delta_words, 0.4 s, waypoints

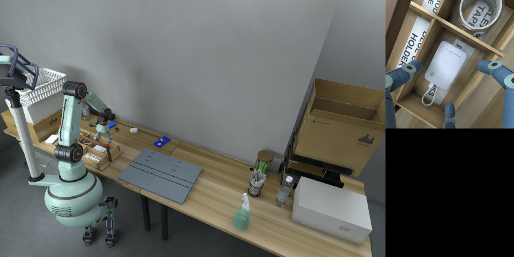R -652 1232 1459, -21 97 -15, 44 23 87, 96, tips 0 -56 147, 48 28 147, -48 28 147. Base. Camera 1329, 2 60 80, 100 -4 0

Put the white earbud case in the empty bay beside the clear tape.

R right 20 up 51 away 41 tipaway 0t500500500i500500500m500500500
